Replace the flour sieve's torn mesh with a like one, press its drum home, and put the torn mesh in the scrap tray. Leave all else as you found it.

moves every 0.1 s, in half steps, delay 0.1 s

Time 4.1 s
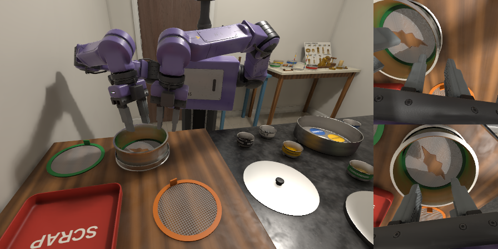C529 R464567368516598489556500583050e402530437 L485567366488599501599512492032e561509413

L496500501
hold
hold
R500522500 L500520500
R500548500 L502542498
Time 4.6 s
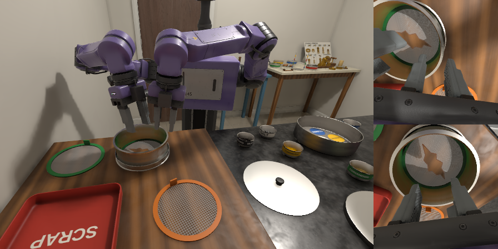C529 R465567368517598489554500584050e403530436 L484567366487599501599513492032e560510413

R500580498e490538497 L502568498
R502596498e488544498 L501578496
R502590498e490542497 L500570498
R500570500 L500550500
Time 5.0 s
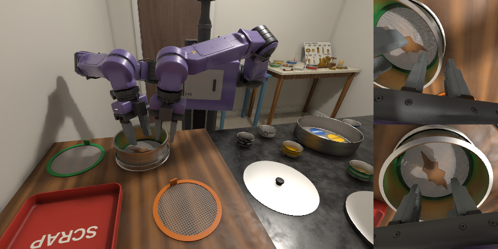C529 R465578367516598489555500584050e401535436 L484576365488599501599512492032e560512412

R500544502 L502526500
R500526502 L502512502500500500468
R500518502
R500516500 L500500500
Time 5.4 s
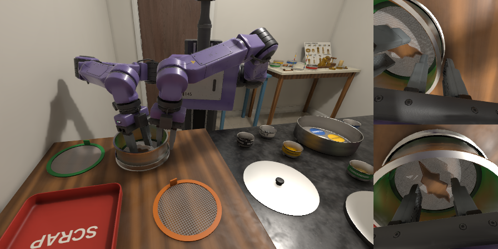C529 R465588367517598489554500584050e400539436 L484583365488599501599512492013e560514411

R500518500
R500520500
hold
hold
R500520500
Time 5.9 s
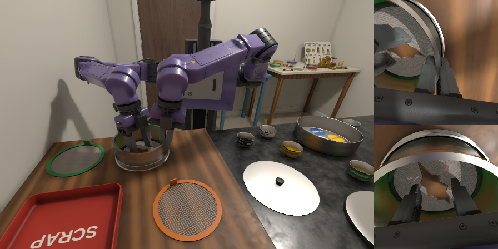C529 R465589367517598489555501584050e400539436 L484583365487599501599513492011e560514410

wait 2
R500522500 L500494500
R500524500 L500490500
L500480500
L500470500
R500526500 L500466498
R500522500 L497480496
